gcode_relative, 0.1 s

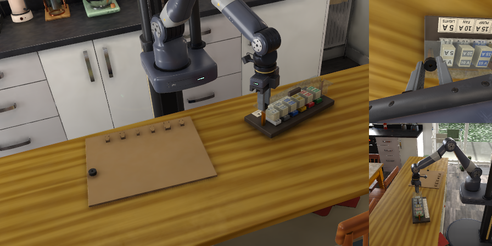R 566 176 109, 0 0 -100, -57 82 0, 25. Base. Camera 1523 -341 823, -79 20 -58, 30 95 -9

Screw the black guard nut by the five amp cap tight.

G91 G1 X0.0 Y0.0 Z0.0 A0.0 B0.0 C0.0 S0.4
